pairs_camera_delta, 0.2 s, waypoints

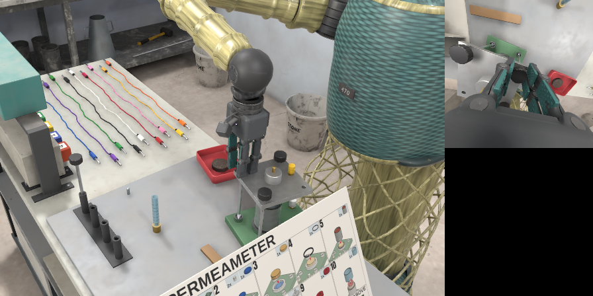R 45 35 1020, -4 81 59, -51 -53 68, 26. Base. Camera 840, 4 -81 -59

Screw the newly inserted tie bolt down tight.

position x=+2 y=+0 z=-1 rotation rx=-1.1 ry=+20.7 rz=+15.7 grip=-5 | base forward=+0 left=+0 turn_left=+0.0
